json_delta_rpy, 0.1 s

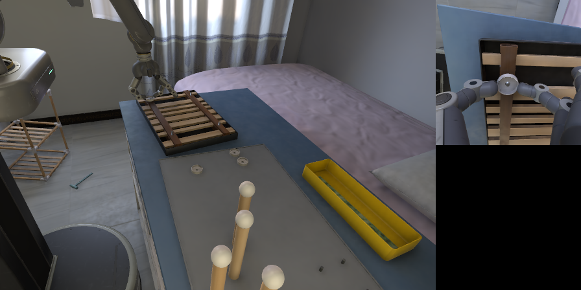R 422 455 836, 5 1 -100, 97 22 5, 30, tips 0 -29 158, 30 111 167, 0 25 160, -30 112 167. Base. Camera 406 -676 1366, 25 78 -57, 96 -25 7

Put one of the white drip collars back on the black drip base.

{"arm": {"position": {"x": 0.0, "y": 0.1, "z": -2.1}, "grip": 0.10}}
